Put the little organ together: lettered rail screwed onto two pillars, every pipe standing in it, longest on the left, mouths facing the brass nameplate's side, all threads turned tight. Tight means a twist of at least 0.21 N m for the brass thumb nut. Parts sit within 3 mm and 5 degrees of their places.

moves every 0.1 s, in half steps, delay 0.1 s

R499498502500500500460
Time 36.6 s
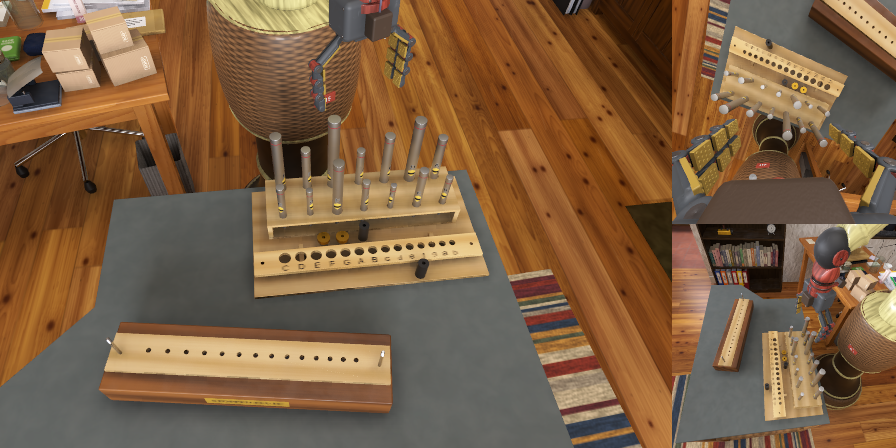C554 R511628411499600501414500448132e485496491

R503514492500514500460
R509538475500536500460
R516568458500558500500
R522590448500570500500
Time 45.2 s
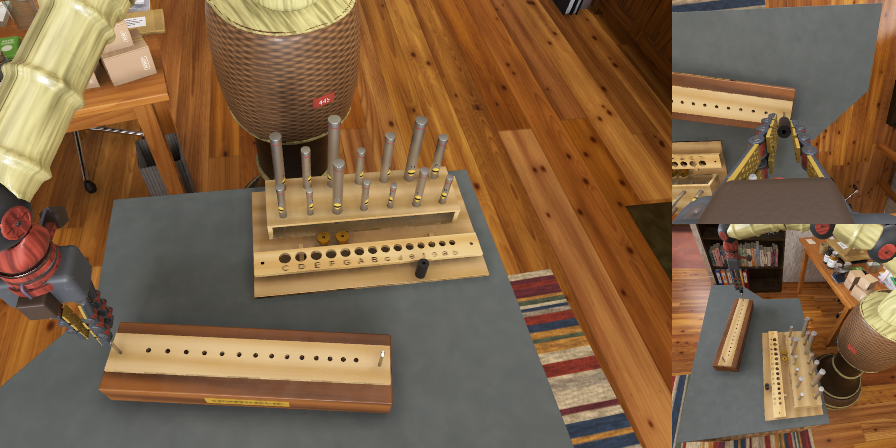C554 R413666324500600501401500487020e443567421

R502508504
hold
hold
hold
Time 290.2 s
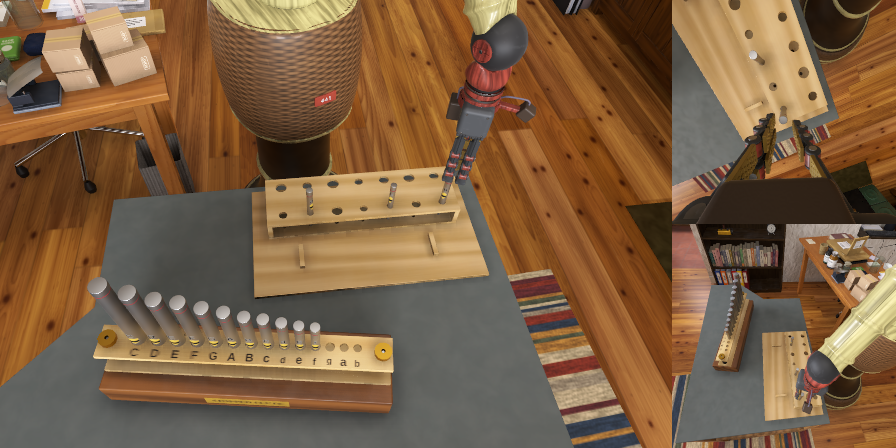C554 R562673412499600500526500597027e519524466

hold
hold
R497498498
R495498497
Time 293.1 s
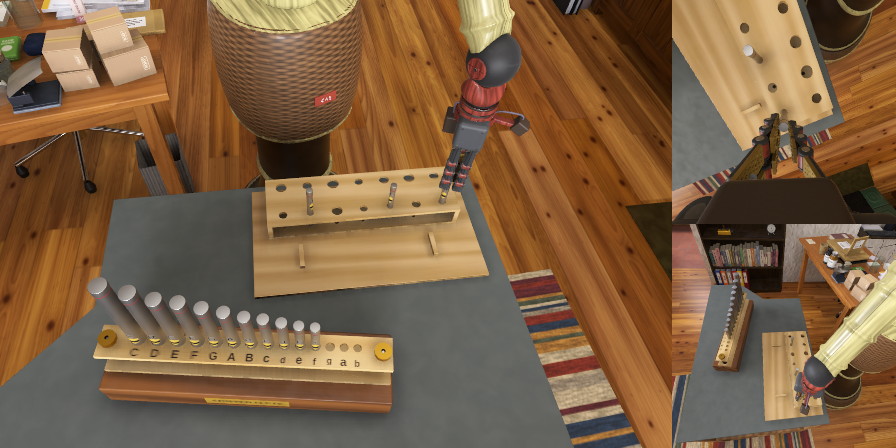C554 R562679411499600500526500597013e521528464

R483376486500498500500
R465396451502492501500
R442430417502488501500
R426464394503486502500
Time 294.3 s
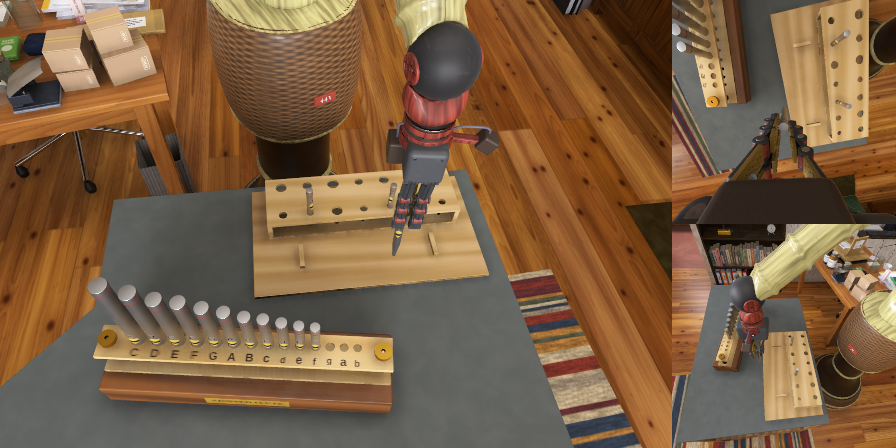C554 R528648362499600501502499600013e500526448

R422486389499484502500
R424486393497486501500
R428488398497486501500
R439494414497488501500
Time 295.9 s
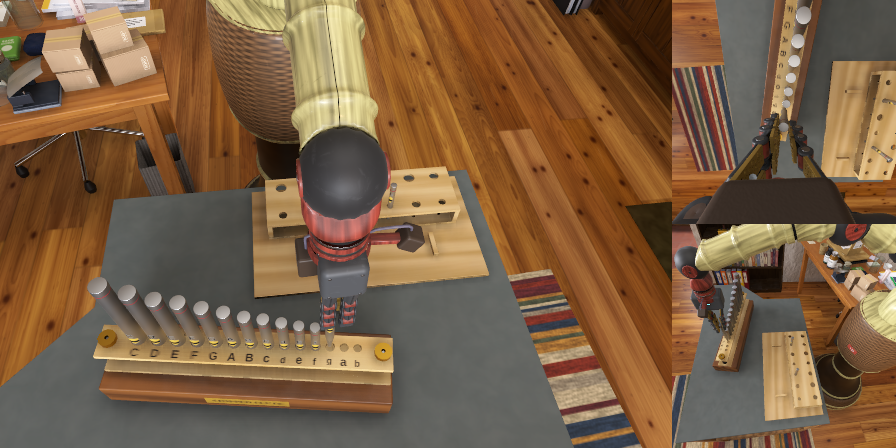C554 R502649323499600501484499599013e488550424

R501494506
hold
hold
R501514503
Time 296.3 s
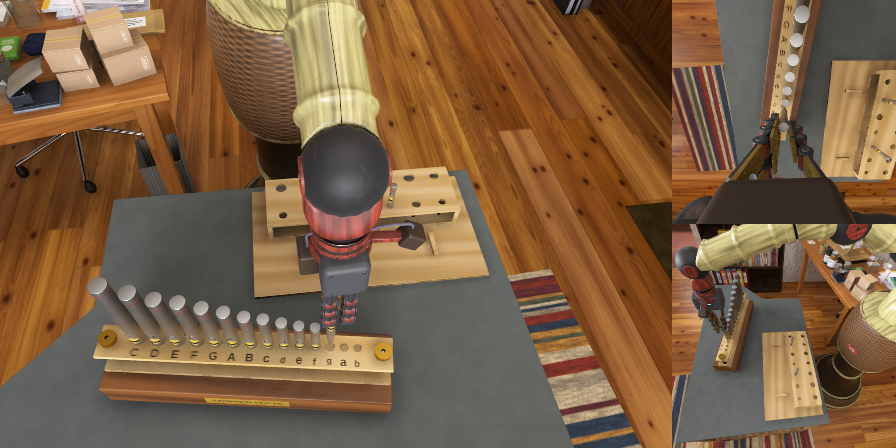C554 R502649324499600501484499599013e489550424

R501532503
R501550506
R502554504
R502550504
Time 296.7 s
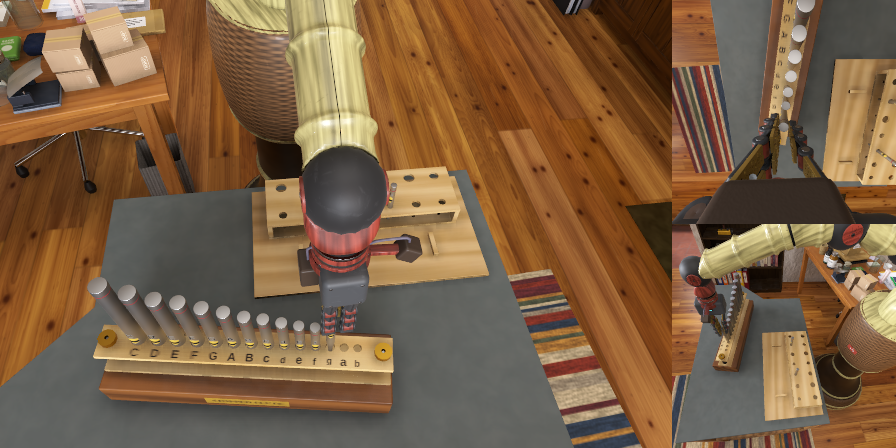C554 R502657324499600501484499599013e489553423

R499540504
R499528504
R499524504
R501512503
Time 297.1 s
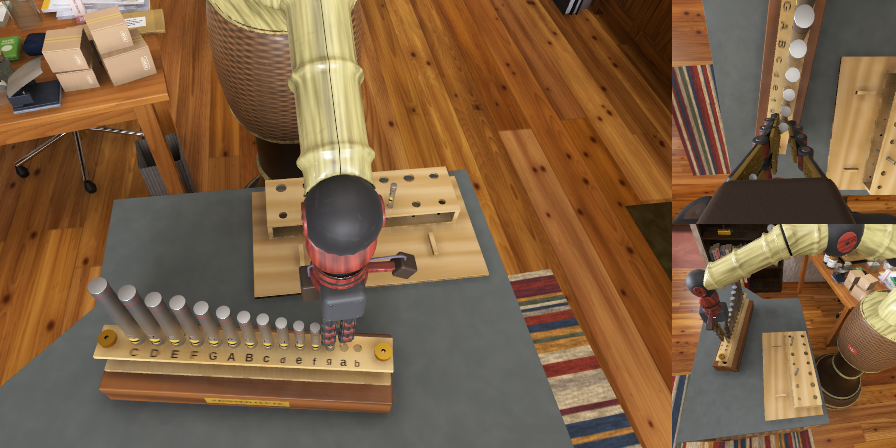C554 R502665324499600501484499599013e489557422

hold
hold
hold
R499498504500500500513
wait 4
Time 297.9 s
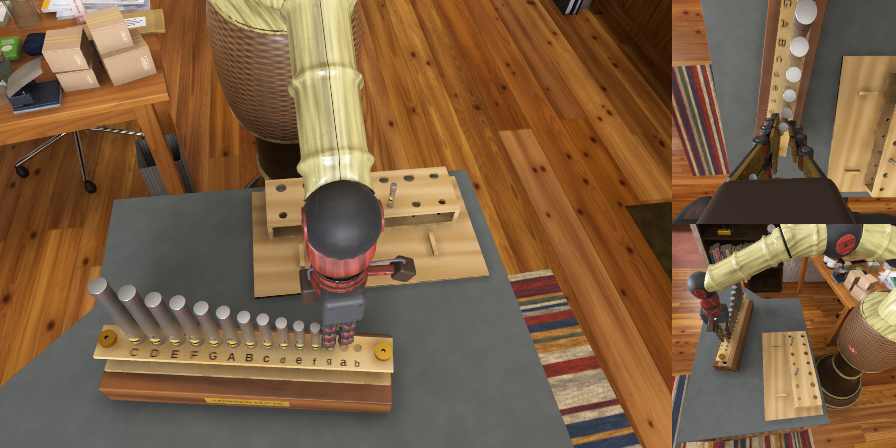C554 R502667324499600501484499599013e489559421

R502496504
hold
hold
hold
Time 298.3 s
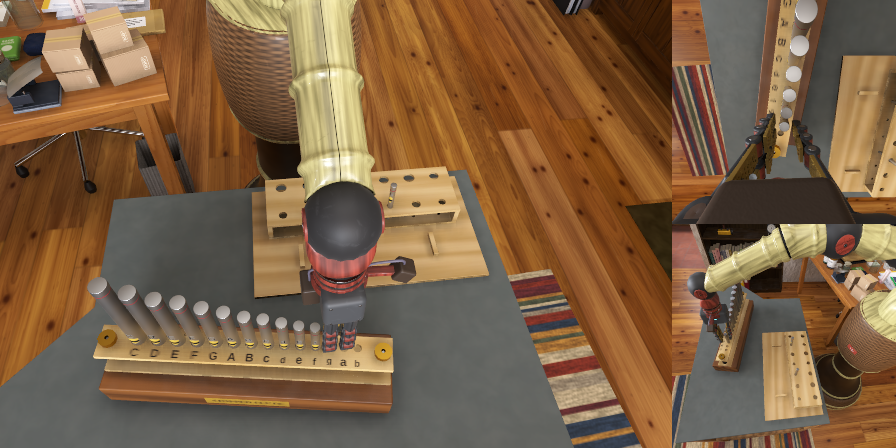C554 R502667324499600501484499599026e489559421

hold
hold
hold
hold
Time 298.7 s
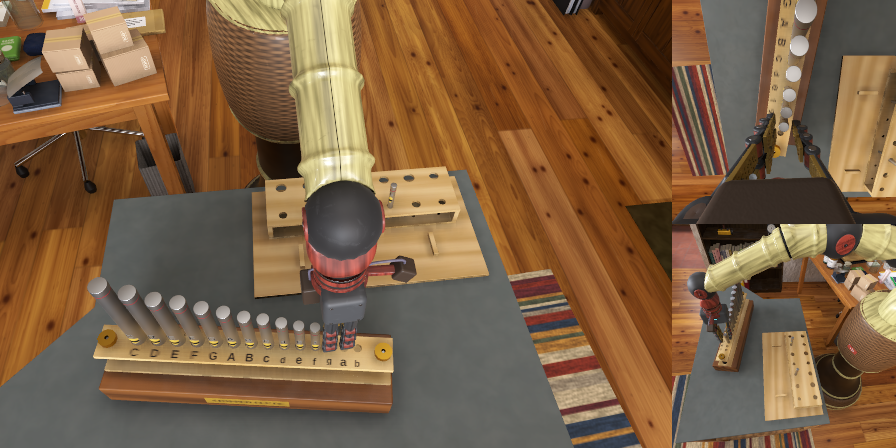C554 R502667324499600501484499599026e489559421

R499458504
R500420507
R497388527498494499500
R493398558500486500500
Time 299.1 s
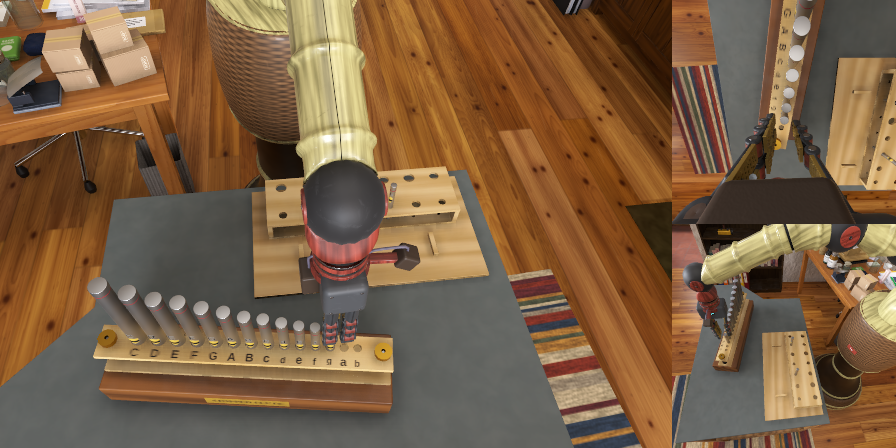C554 R502657324499600501484499599026e489554423

R487442589500476500500
R483498616503470499500
R481540631503466499500
R483546628502466501500
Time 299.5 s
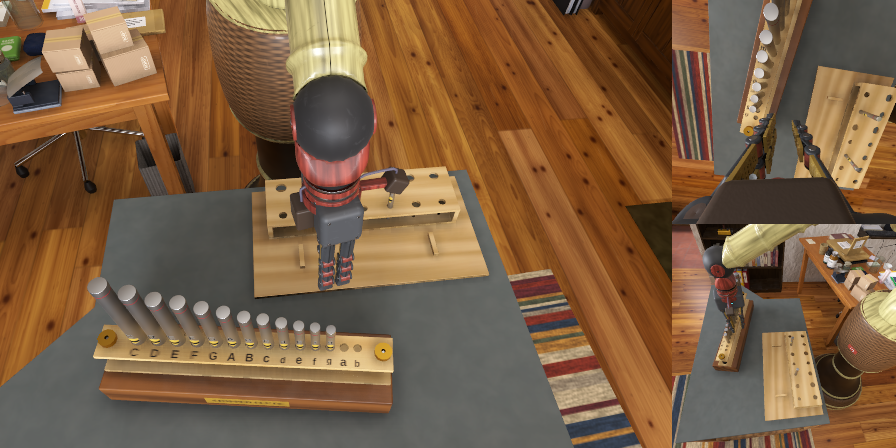C554 R500648340499600500470500595026e487535435

R483548628502466501500
R483546628502466501500
R482546629503466499500
R482546629503466499500
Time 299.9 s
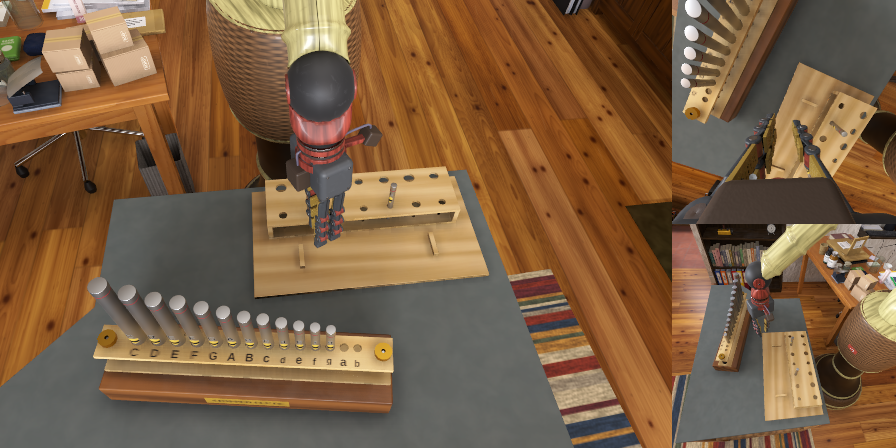C554 R496660369499600500445500583026e485524448

R481546627502468501500
R483544620500470500500
R487538604500474500500
R488530583503478499500
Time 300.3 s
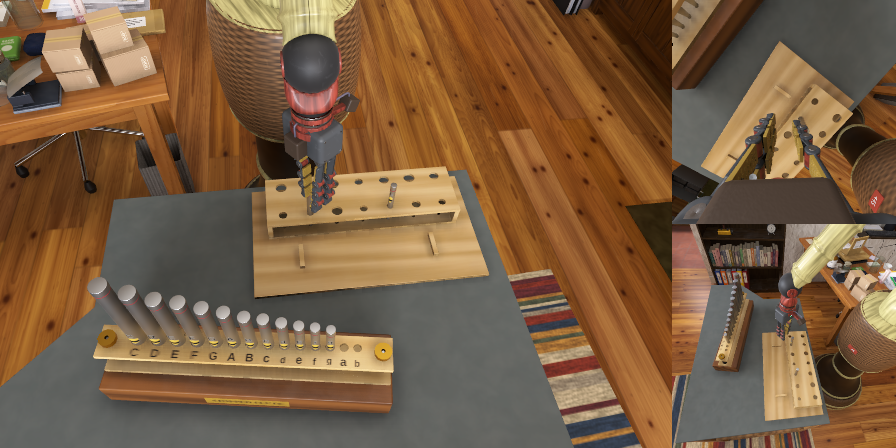C554 R493669391500600500429500570026e484519458

R491518557503484499500
R496510536502490501500
R498502518
hold
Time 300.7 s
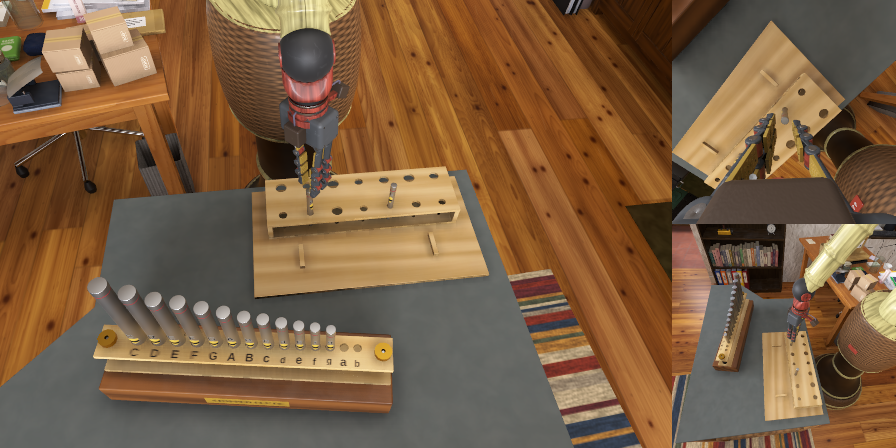C554 R491674405500600500421499561026e483517462

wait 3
R499498502
hold
R499498502
hold
hold
R499512502
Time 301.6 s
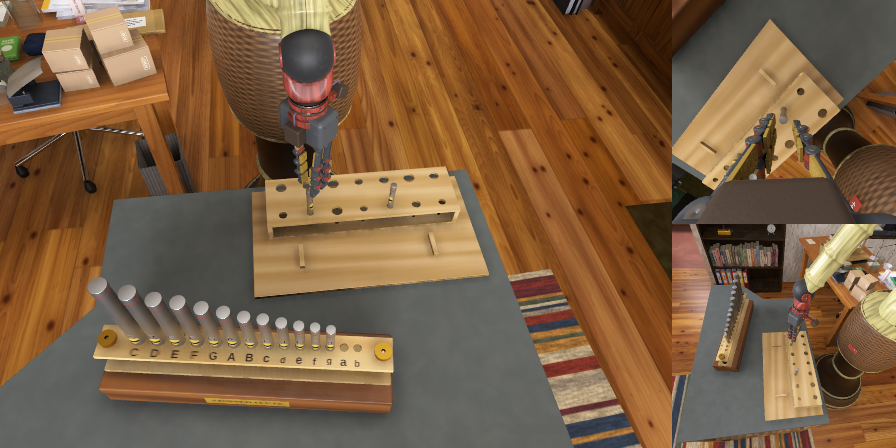C554 R491674405499600501421499561026e483517462

R499526502
R501536503
R502532501
R499518502
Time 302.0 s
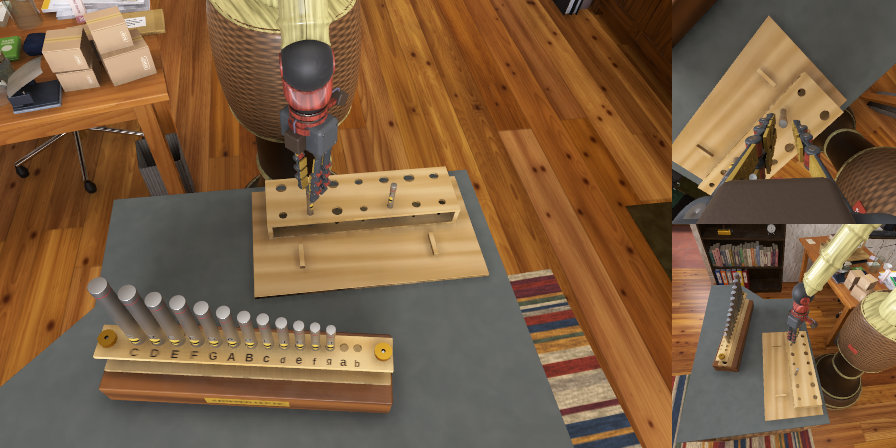C554 R491679405499600501421499561026e483521459

R499504502
hold
R501496503500500500474
hold
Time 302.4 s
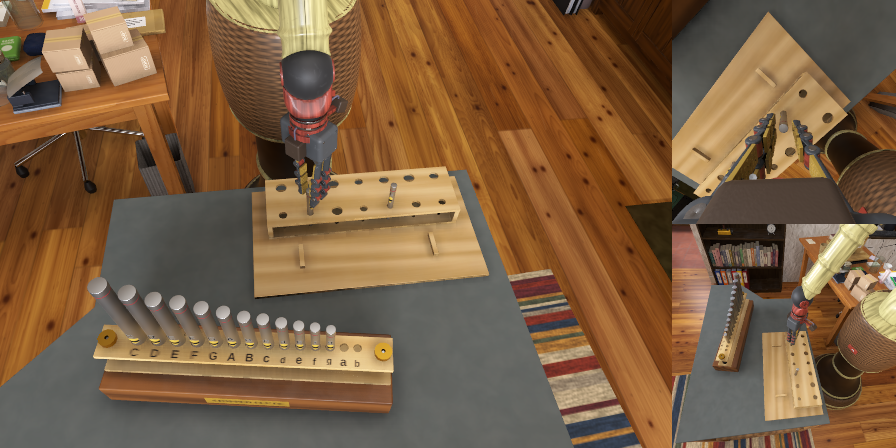C554 R491682405500600501421499561026e484522457

R501498503
hold
hold
hold
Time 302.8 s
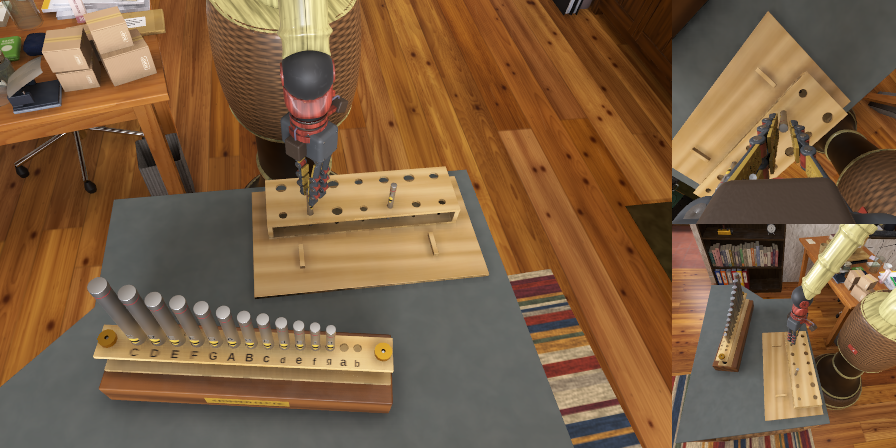C554 R491682405499600501421499561014e484522457

hold
hold
hold
hold
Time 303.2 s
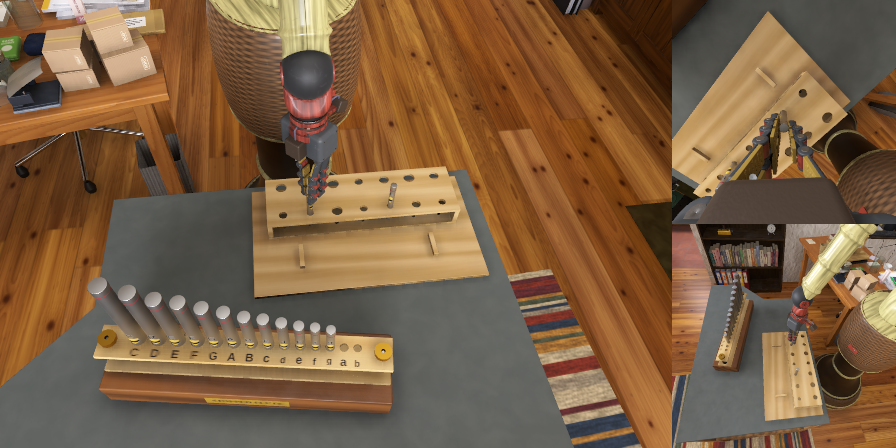C554 R491682405499600501421499561012e484522457

hold
hold
R499462502
R500426500
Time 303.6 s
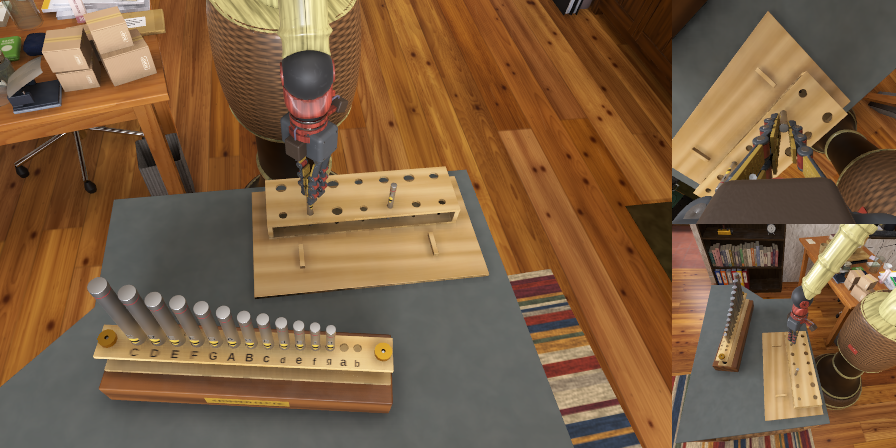C554 R491682405499600501421499561012e484522457

R501392496500502500500
R503382488500504500500
R511390454500512500500
R517410423503522499500
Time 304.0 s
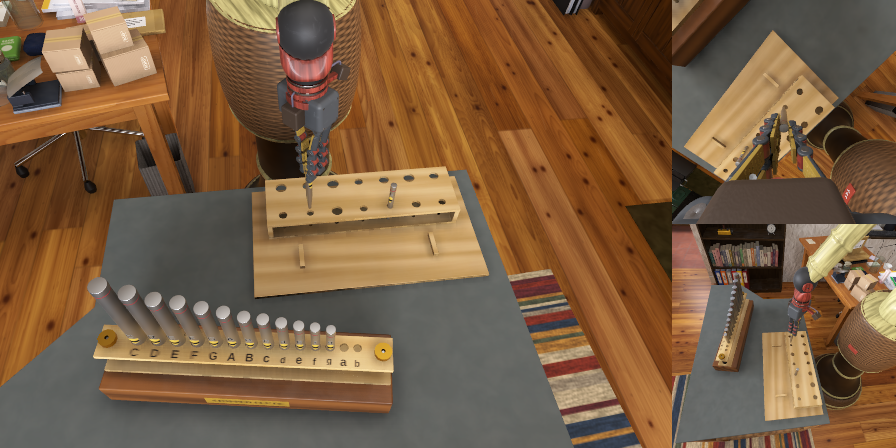C554 R491661403500600500422500562012e482512468

R522428397503528499500
R523438388500530500500
R523440388500530500500
R523438393498530499500
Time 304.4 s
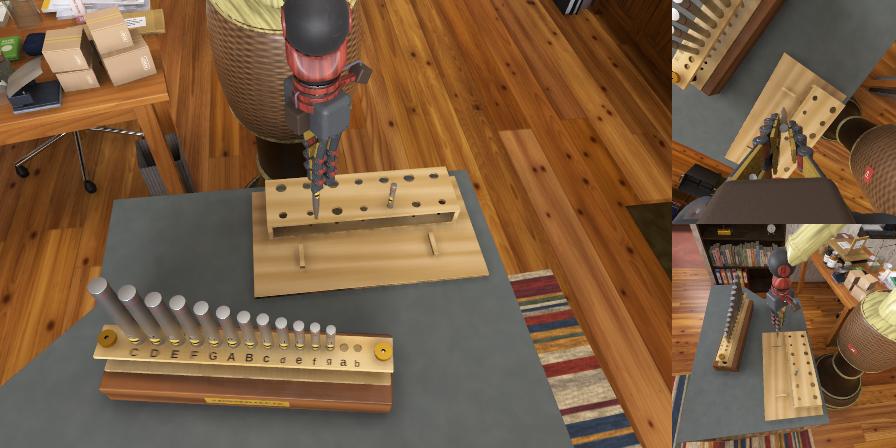C554 R495648384499600501434499575012e483512464

R523436393497528501500
R523438393497528501500
R524440391497530501500
R525442389498530499500
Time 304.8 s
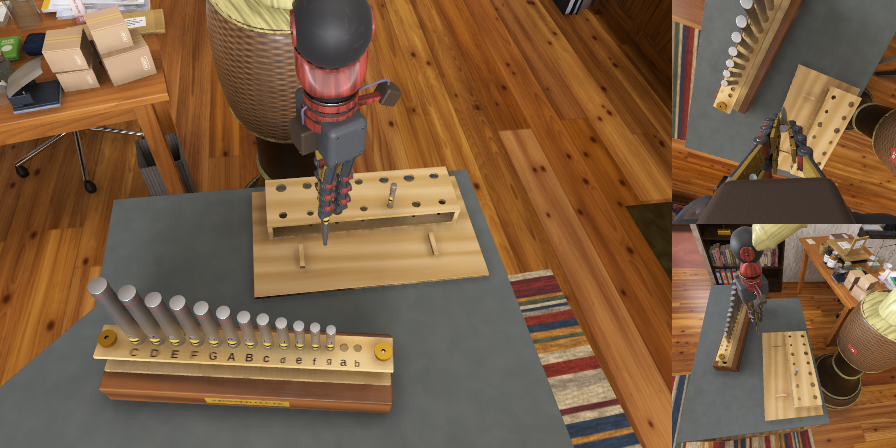C554 R500635359499600502453498588012e486517453

R525444389498530499500
R524452391497530501500
R524486398497528501500
R523526407497526501500
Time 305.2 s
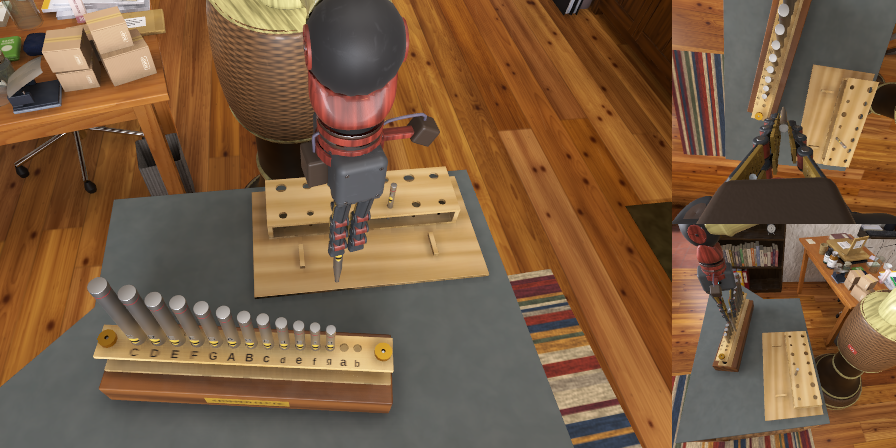C554 R504625338499600502471498596012e488529438

R517570434498518499500
R510596466496510499500
R504596493
R501574506
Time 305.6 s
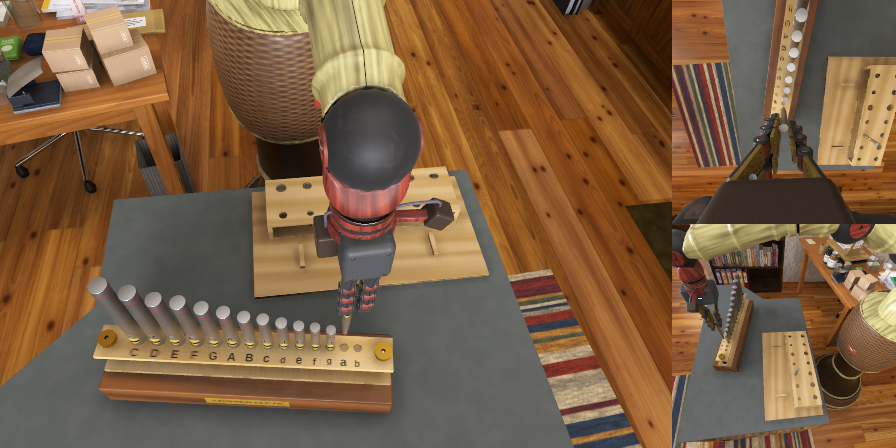C554 R507640323499600502484498599012e491548425

R500548507
R499532504
R501516503
hold
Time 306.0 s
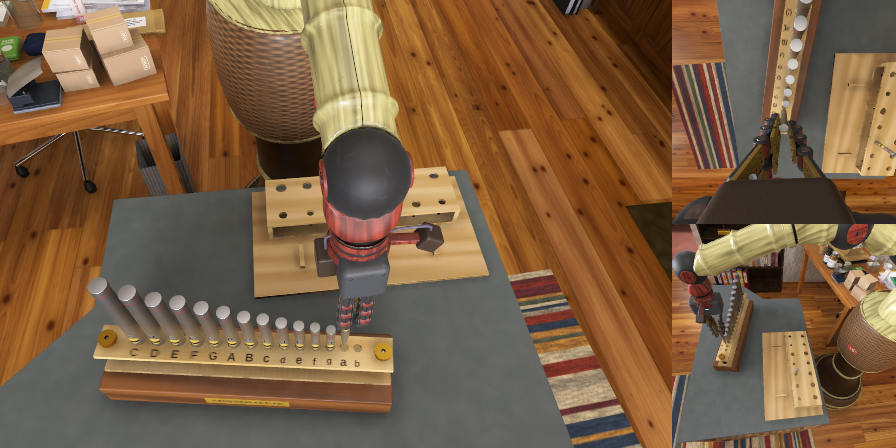C554 R507650323499600500484500599012e491551424

hold
hold
hold
hold
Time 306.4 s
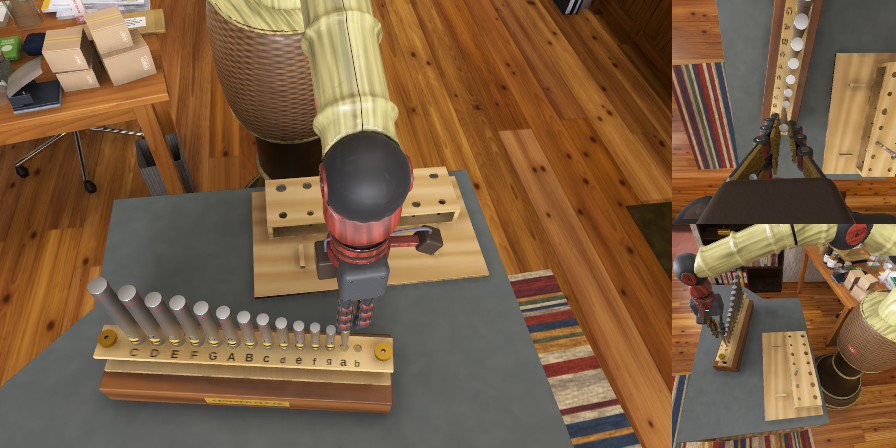C554 R507650323499600500484500599012e491552424

hold
R502496504
hold
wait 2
R499512504
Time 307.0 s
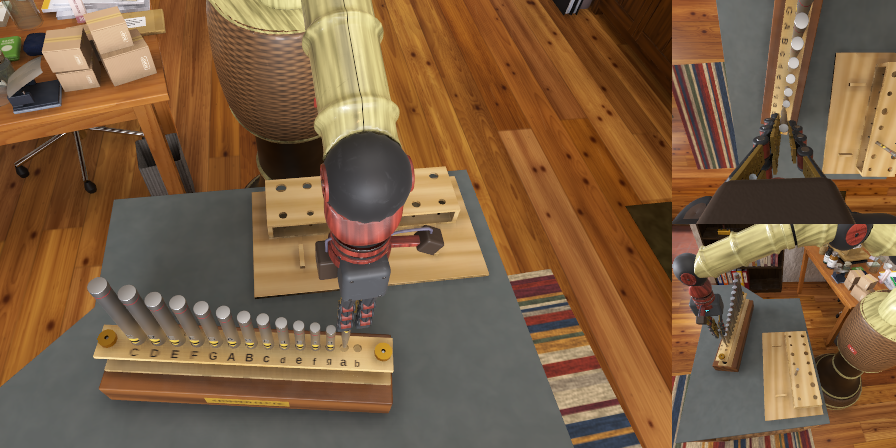C554 R508650323499600500484500599012e491552424

R499532504
R501550506
R501554503500500500500
R501548503
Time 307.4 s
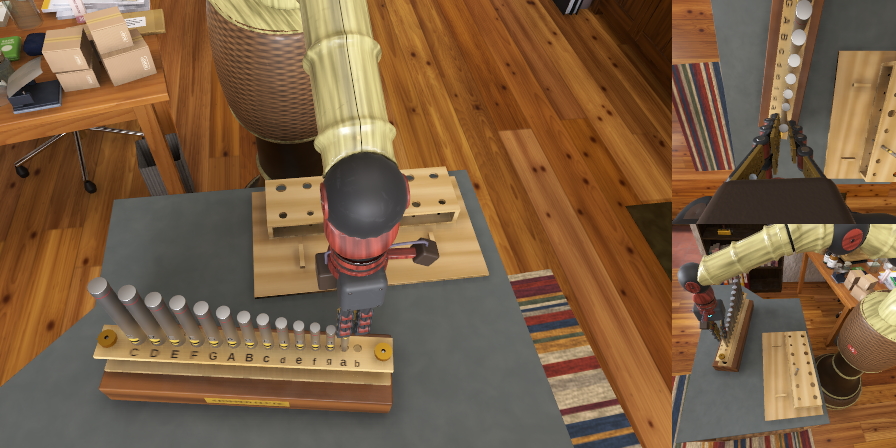C554 R508658323499600501484499599012e491555423

R499540504
R502528504
R501522503
R501514503
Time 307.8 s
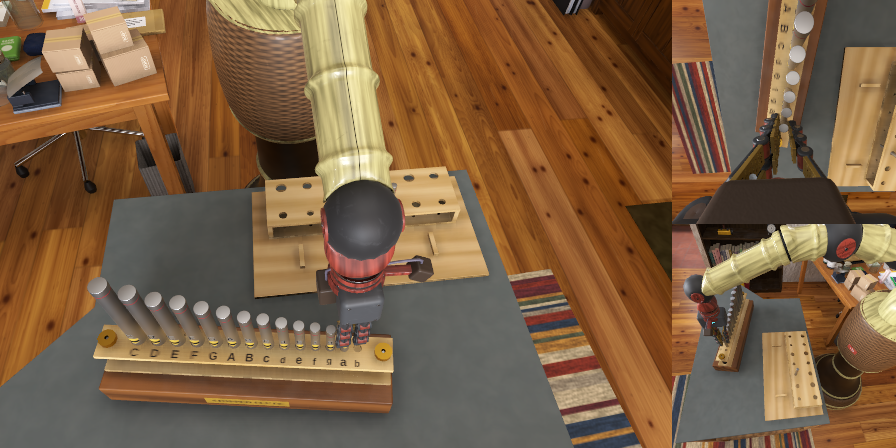C554 R508667323499600501484499599012e492560421

hold
hold
R499496504498500499513
hold
hold
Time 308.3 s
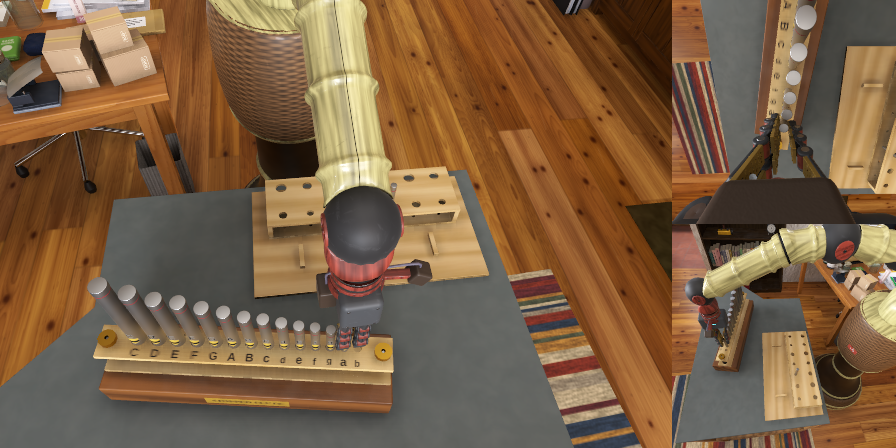C554 R508668323499600501484499599012e492561421

hold
hold
hold
hold
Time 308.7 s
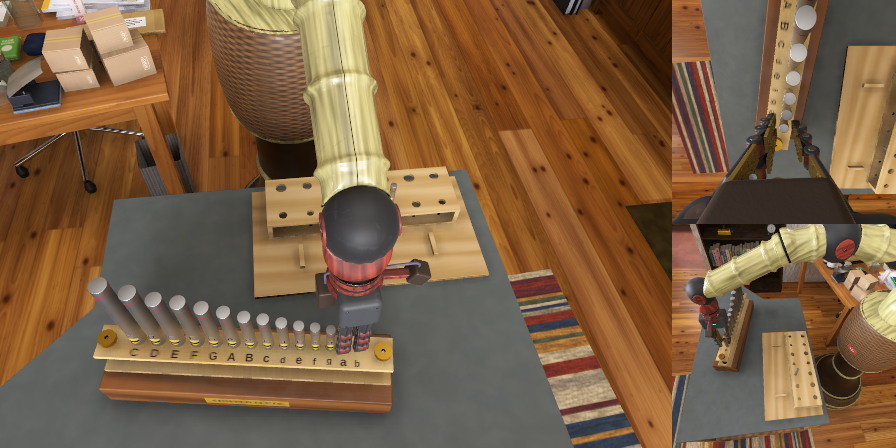C554 R507668323500600500484500599025e492560421

hold
R501462503
R503428507
R508400524500504500500
R514408555500508500500
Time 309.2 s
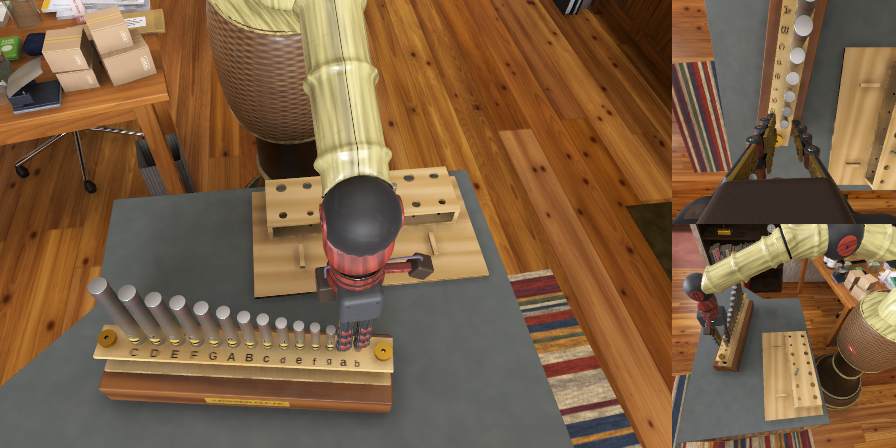C554 R508662323500600500484500599025e491557422

R523450585500514500500
R532496607500518500500
R535532619503520499500
R537534615503520499500
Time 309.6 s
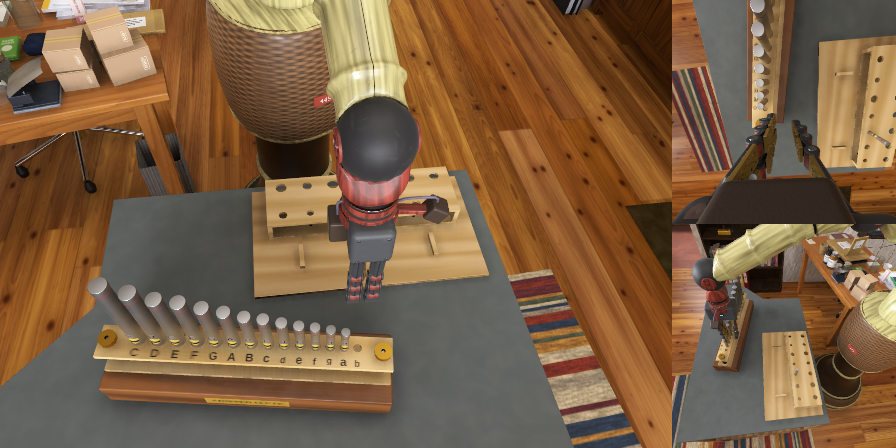C554 R512652339500600500493500600025e493539434

R534536616503522499500
R536534617502522501500
R533534620502520501500
R536534620502520501500
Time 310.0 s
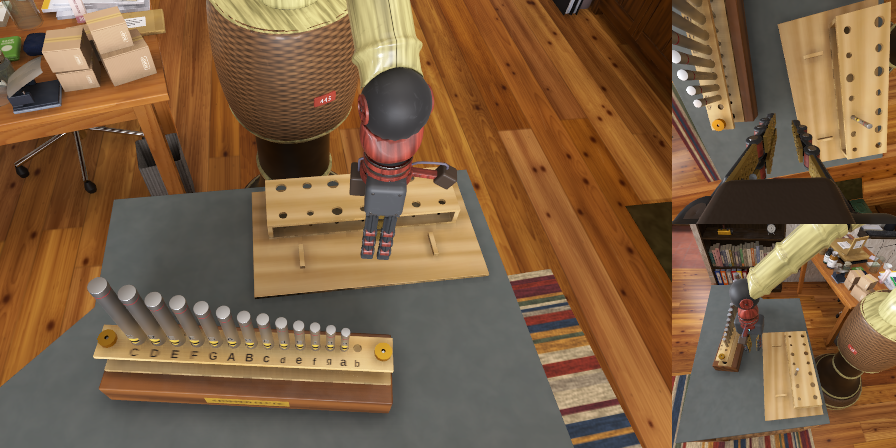C554 R519660362500600500508500600025e496529445

R536536620501520498500
R534536616501520498500
R532534612503520499500
R532530605502518501500
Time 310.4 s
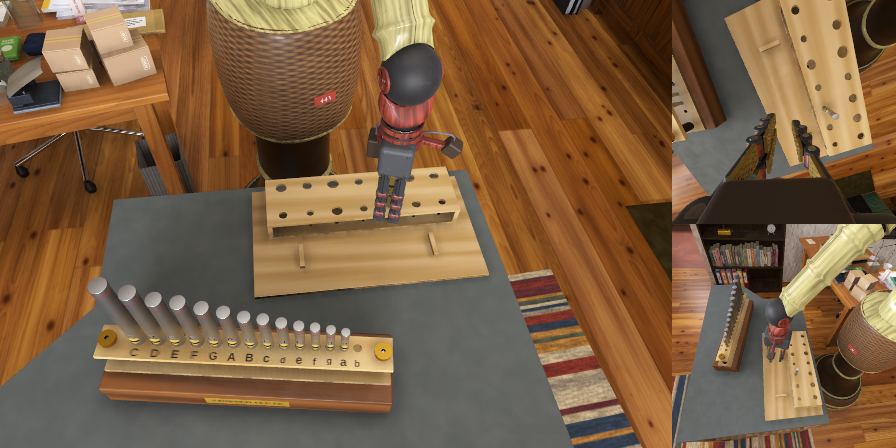C554 R526667383500600500520500598025e500523456

R527526590502516501500
R520520571501512498500
R511514548501508498500
R505506529
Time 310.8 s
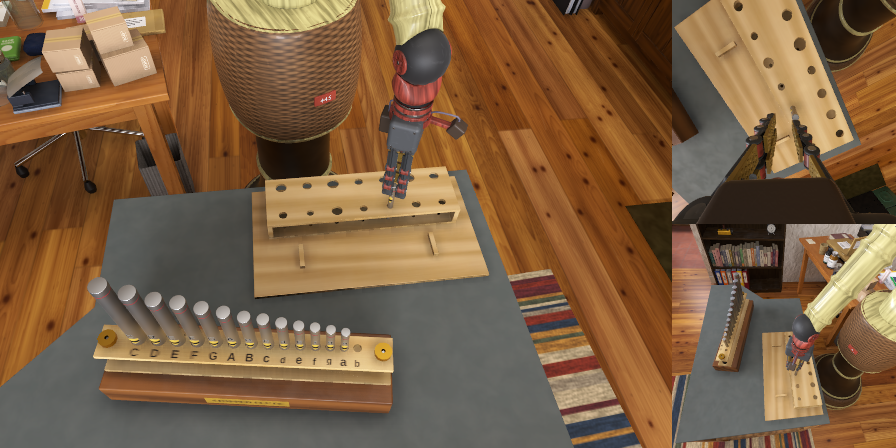C554 R533674405499600500533500594025e505521462

R500502514503502499500
hold
hold
hold
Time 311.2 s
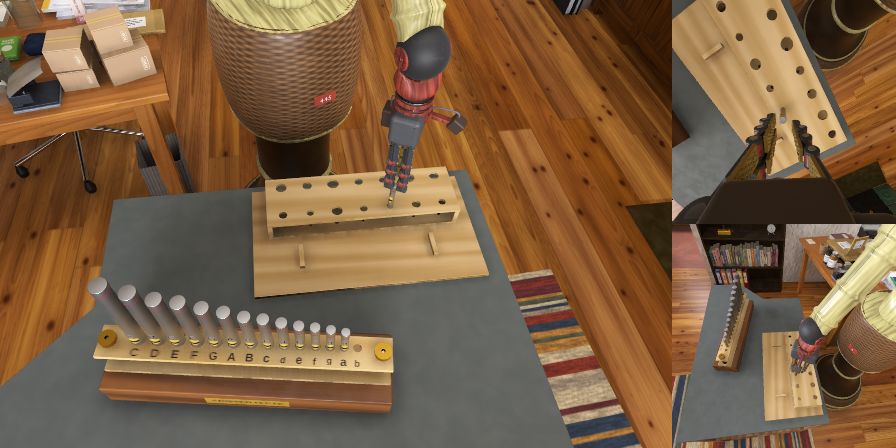C554 R534675408499600501535500594025e505521463

hold
hold
R497496501
R497498498
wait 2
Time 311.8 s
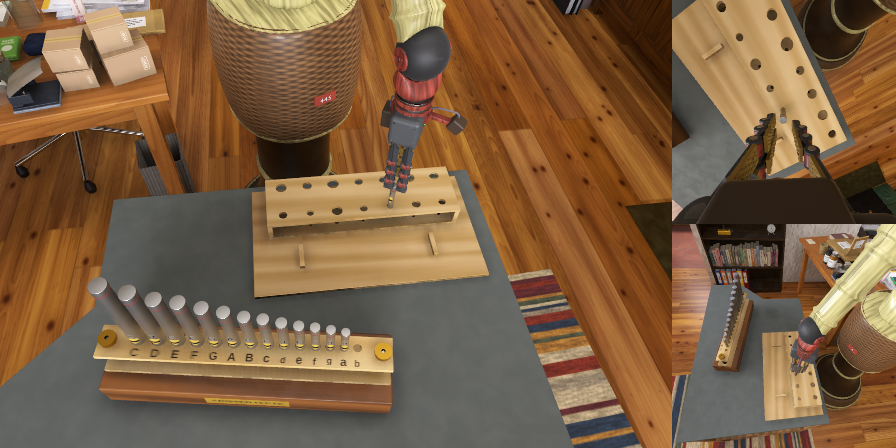C554 R534675408499600501535499594025e505521463

hold
R499510502
R499526502
R498536503
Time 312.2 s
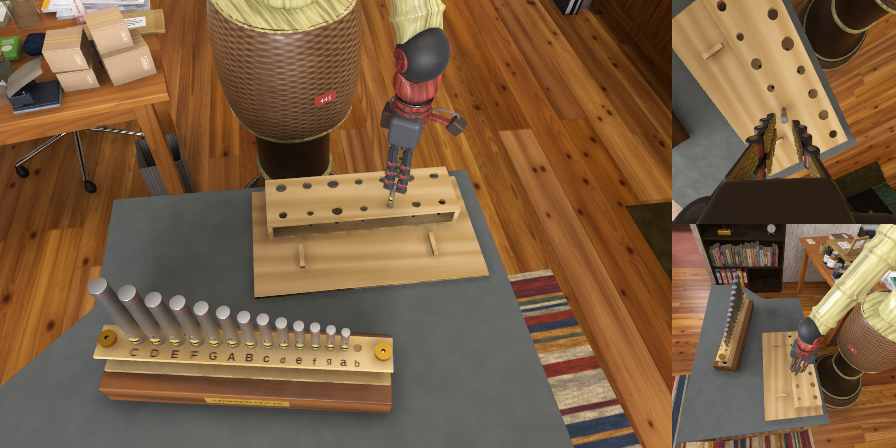C554 R534676408499600501535499594025e505522463

R498532499
R497518501498500499500
hold
R498496503
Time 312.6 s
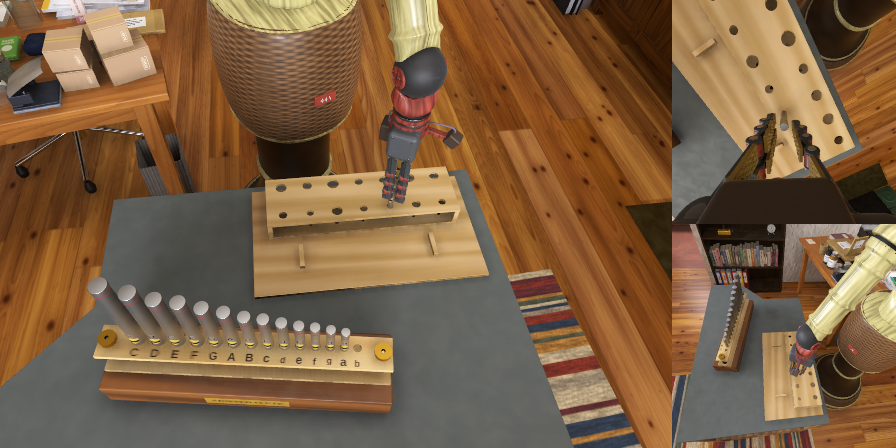C554 R534683408499600501535499594025e507526459

R499496502500500500475
hold
R498498499
hold
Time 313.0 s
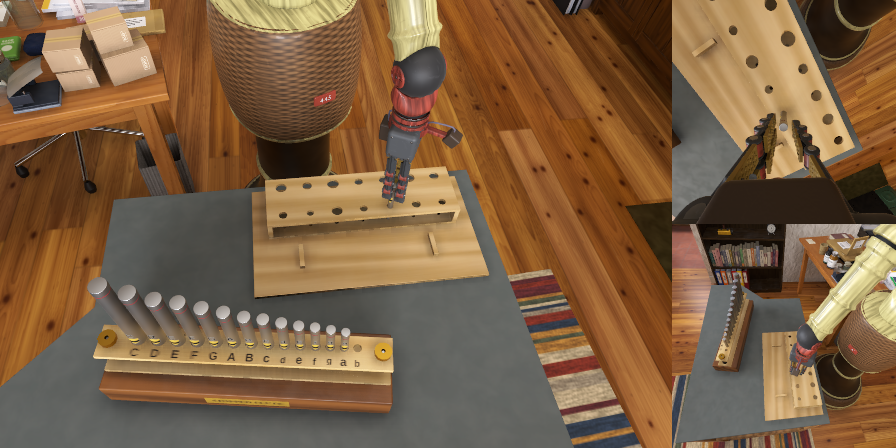C554 R534683408499600501535499594025e507526459

hold
hold
hold
hold
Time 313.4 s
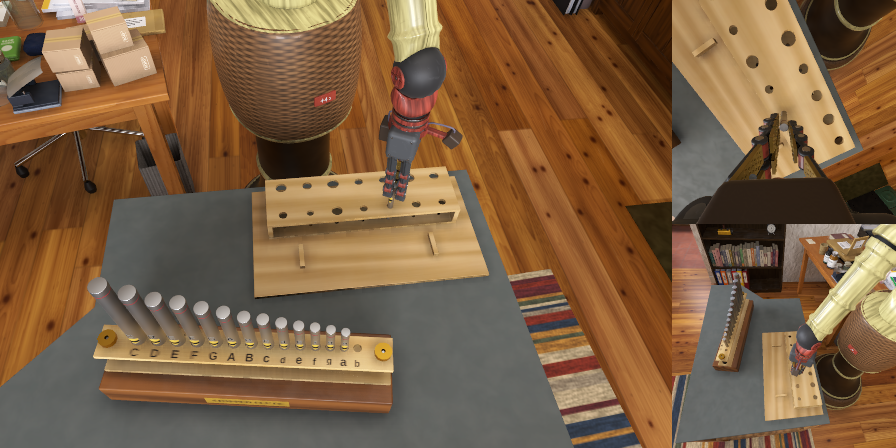C554 R533683408499600501535499594012e507526459

hold
hold
hold
hold
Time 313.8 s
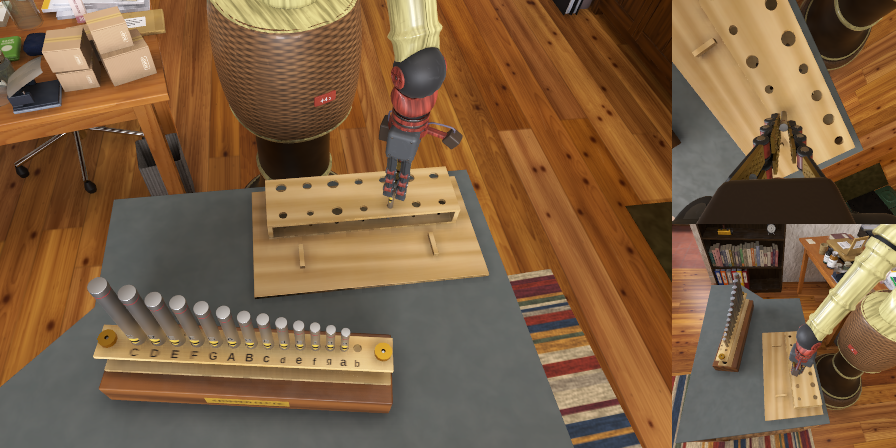C554 R534683408499600501535499594011e507526459

R499462502
R497424501
R496386495
R492378487500498500500
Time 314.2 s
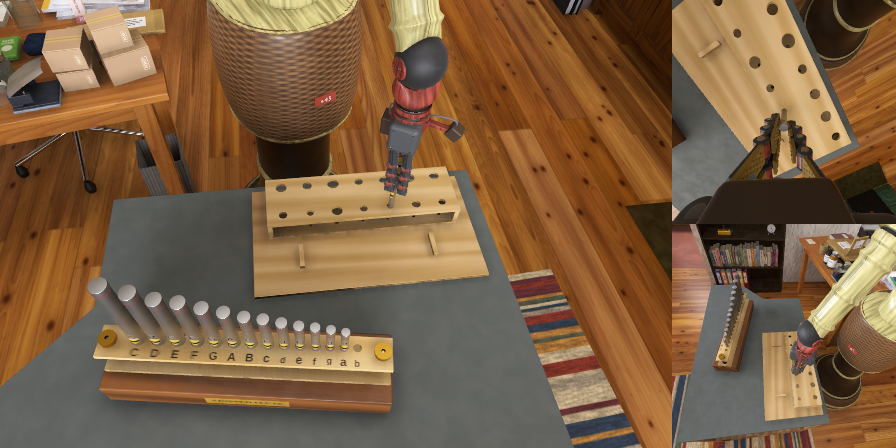C554 R534676408500600500535500594011e505522463

R485394450502490501500
R476424412502484501500
R473458381502480501500
R469478372500478500500
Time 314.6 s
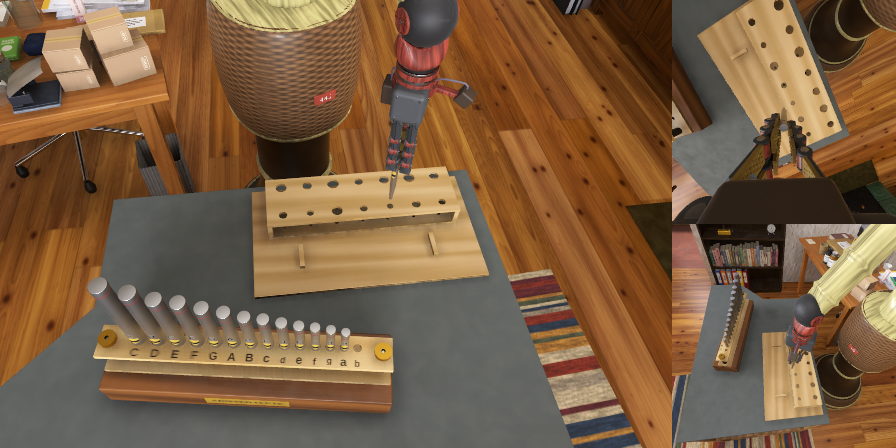C554 R531656399500600500530500596011e500514467

R467486373500478500500
R465484374497478501500
R464482376497478501500
R467482375497476501500
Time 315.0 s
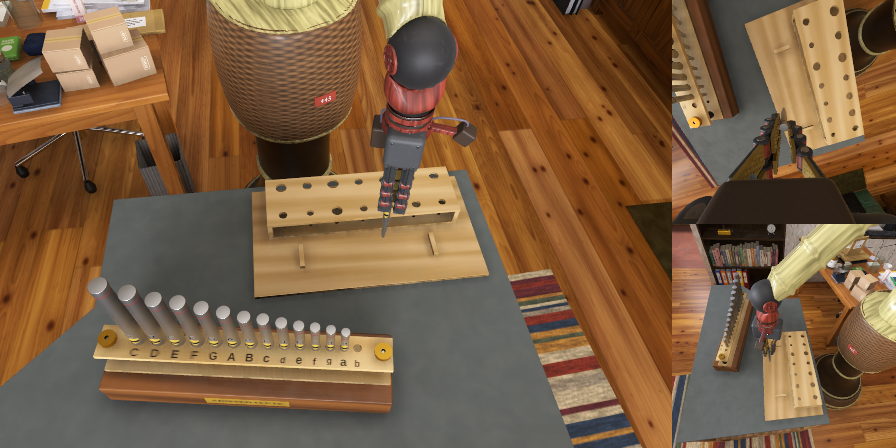C554 R525652372500600502515498599011e498522453

R468484374497476501500
R470486375497478501500
R470488378497478501500
R472488386496478499500
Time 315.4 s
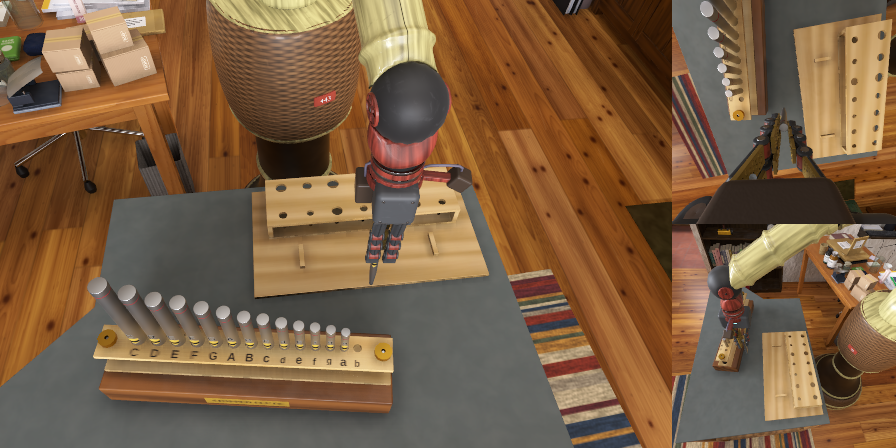C554 R518650346499600502498498600011e496534438

R476492405496482499500
R481498427497486501500
R490508460
R498516484
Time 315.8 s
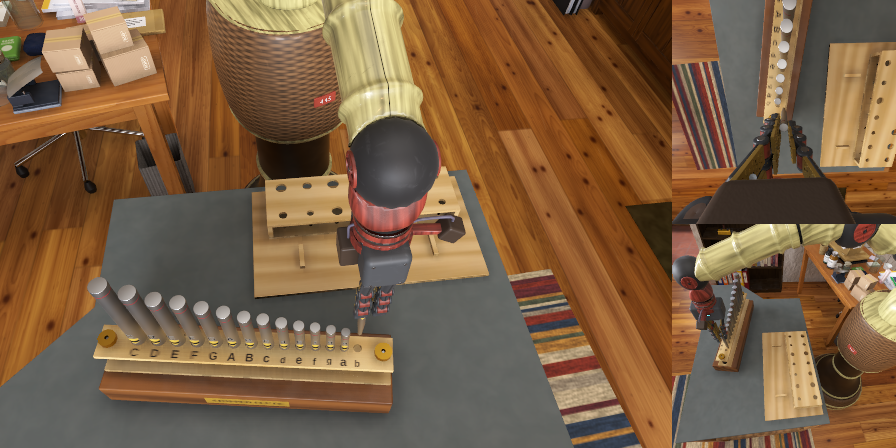C554 R513649327499600501486499599011e494551425

R502510501
hold
hold
hold
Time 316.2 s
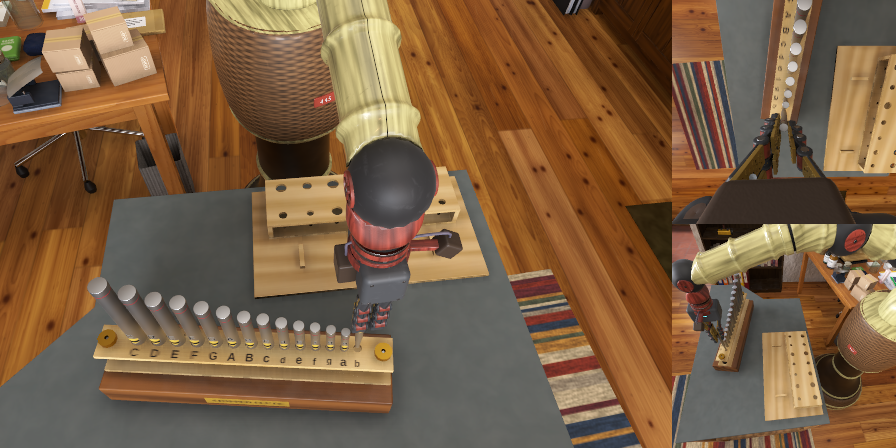C554 R513651323499600501484499599011e494554423

hold
hold
R502496504
R503496507
